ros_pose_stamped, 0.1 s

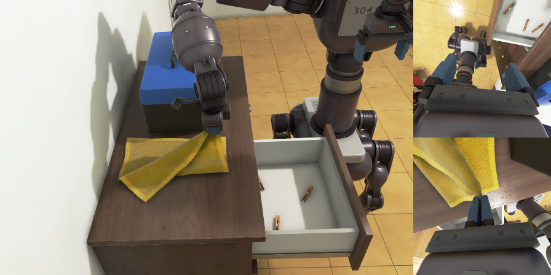R 495 -521 267, -21 1 -98, -98 3 21, 4. L 451 -84 461, -1 0 -100, 0 -100 0, 94. Camera 1298 -493 949, -75 -5 -66, -1 100 -6
right_pose: {position: {x: 0.4948, y: -0.5211, z: 0.2674}, orientation: {x: 0.692, y: -0.714, z: -0.076, w: 0.071}}
right_gripper: {position: 0.0036}
left_pose: {position: {x: 0.4508, y: -0.0838, z: 0.4608}, orientation: {x: -1.000, y: -0.001, z: 0.003, w: 0.001}}
left_gripper: {position: 0.0940}

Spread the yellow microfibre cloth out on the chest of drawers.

right_pose: {position: {x: 0.4713, y: -0.5085, z: 0.2351}, orientation: {x: 0.691, y: -0.713, z: -0.091, w: 0.084}}
right_gripper: {position: 0.0000}
left_pose: {position: {x: 0.4512, y: -0.0834, z: 0.4606}, orientation: {x: -1.000, y: -0.001, z: 0.002, w: 0.001}}
